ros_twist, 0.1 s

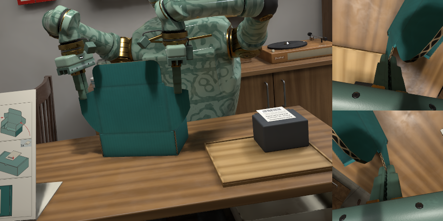R 604 -158 1032, -1 7 -100, 98 -19 -2, 2. L 587 118 1032, 1 -6 -100, -94 -35 2, 2. Base. Camera 1665 470 1300, -90 -33 -28, -31 94 -13

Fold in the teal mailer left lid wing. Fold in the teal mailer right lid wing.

right_twist: {linear: {x: -0.056, y: 0.033, z: 0.001}, angular: {x: -0.06, y: 0.02, z: -1.87}}
right_gripper: {position: 0.000}
left_twist: {linear: {x: -0.048, y: -0.042, z: 0.001}, angular: {x: 0.07, y: 0.00, z: 1.82}}
left_gripper: {position: 0.000}
cmd_vel: {linear: {x: 0.000, y: 0.000}, angular: {z: 0.00}}
